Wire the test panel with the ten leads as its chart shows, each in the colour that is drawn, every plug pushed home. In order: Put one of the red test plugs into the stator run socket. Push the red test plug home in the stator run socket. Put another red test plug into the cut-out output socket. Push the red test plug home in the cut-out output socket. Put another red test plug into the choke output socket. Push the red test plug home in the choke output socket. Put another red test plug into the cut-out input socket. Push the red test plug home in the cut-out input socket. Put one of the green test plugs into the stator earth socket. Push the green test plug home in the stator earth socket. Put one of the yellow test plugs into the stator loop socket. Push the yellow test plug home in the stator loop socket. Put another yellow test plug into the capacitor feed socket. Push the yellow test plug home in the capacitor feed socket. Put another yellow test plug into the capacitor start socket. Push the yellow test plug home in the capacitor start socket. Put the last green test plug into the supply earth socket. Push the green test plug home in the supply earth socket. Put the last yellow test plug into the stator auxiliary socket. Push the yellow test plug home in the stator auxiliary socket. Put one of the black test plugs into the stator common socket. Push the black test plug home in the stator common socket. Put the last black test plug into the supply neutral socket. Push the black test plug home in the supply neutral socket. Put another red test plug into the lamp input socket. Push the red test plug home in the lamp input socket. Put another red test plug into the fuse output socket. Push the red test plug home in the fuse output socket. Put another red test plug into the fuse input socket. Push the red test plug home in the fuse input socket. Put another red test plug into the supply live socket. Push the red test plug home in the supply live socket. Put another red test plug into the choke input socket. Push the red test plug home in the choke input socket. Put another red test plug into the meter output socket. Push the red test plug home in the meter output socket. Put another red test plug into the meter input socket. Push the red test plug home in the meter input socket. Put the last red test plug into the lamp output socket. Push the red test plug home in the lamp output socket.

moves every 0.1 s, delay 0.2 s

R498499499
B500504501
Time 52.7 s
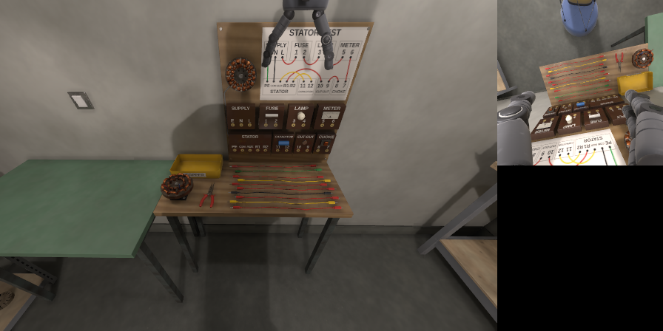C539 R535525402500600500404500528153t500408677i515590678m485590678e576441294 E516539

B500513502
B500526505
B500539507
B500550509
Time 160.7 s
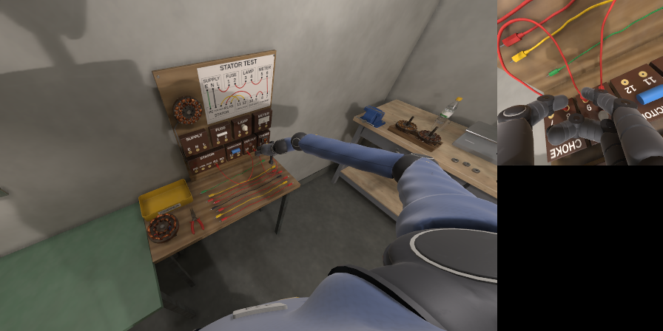C546 R520696466462571560408465482002t500468670i515510678m485475619e637609347 E480545

R471502461500481500500
R459505469500481499500
R452506473501482499500
R451505475501482499500
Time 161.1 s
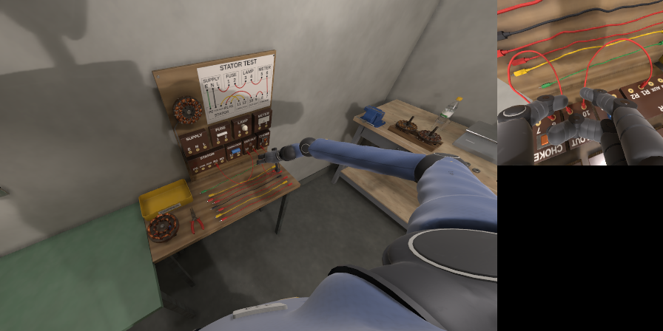C546 R515696447448571548416466458001t500468670i515508677m485475619e643605344 E480545

R452505474500482499500
R452504475500483499500
R453505475501483500500e474508517
R453505476501483500500
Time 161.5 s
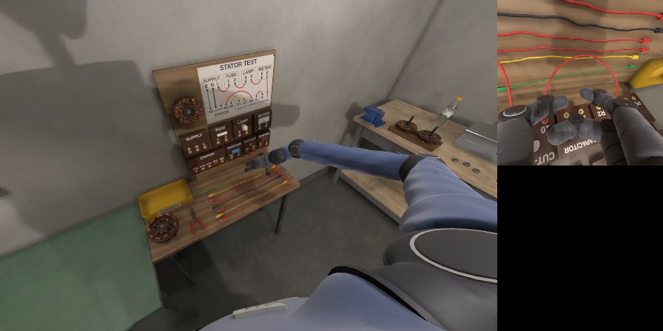C546 R495699435439571534429468438001t500468670i515508677m485475619e634611349 E480545

R452505476501483499500
R451505475500483499500
R452505475500483499500
R452505475501483500500
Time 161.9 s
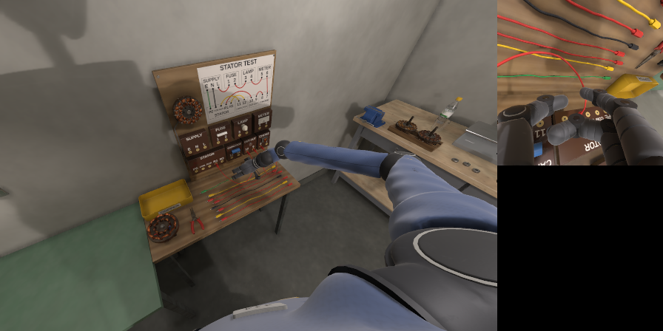C546 R474702425432571519446470422001t500468670i515508677m485475619e622614357 E480545

R452504475501483500500
R452506476501483500500e457504520
R452507479501483499500
R453510482501483499500
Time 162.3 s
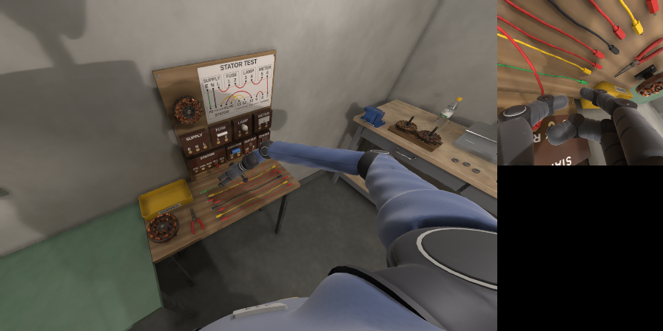C546 R457705416430571505464470412001t500468670i515508677m485475619e610617362 E480545

R459516493501485499500
R467522504501488500500
R478522511501491500500
R486519513501494500500
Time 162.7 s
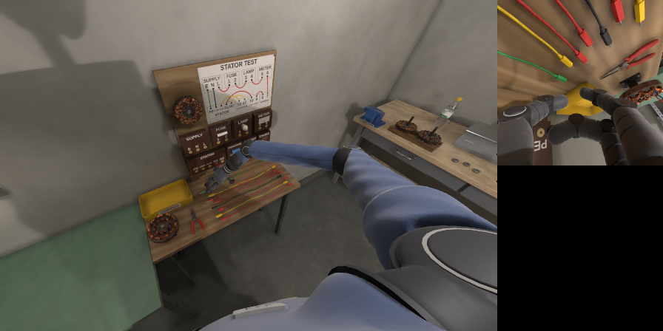C546 R436711410431571488488472405001t500468670i515508677m485475619e585619371 E480545

R493513511501497499500
R495508507
hold
R499500500500500500500
